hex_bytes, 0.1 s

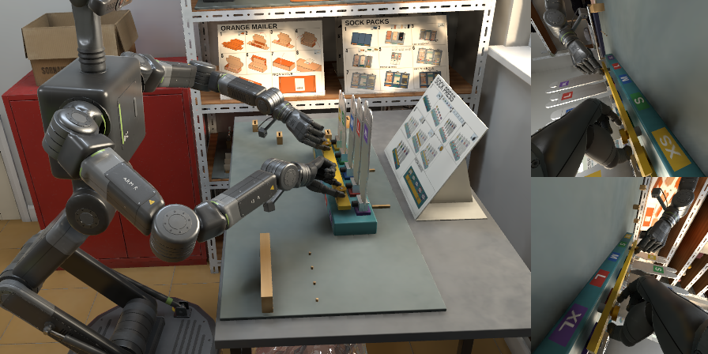R 167 719 1222, 87 50 3, -4 0 100, 25, tips 15 19 124, 15 74 125, 6 43 74, -10 40 66, -21 39 59. L 157 719 1500, 86 51 5, -6 0 100, 25, tips 15 -19 124, 15 -75 126, 6 -44 74, -10 -40 66, -21 -39 59. Base. Camera 807, -2 48 87, 100 4 0

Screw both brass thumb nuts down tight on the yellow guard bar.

7FD7FF80576880C7BCBEB8008008008008008008008008008008008008008008007F27F780077D8007A9BDD800800800800800800800800800800800800800800800800800800
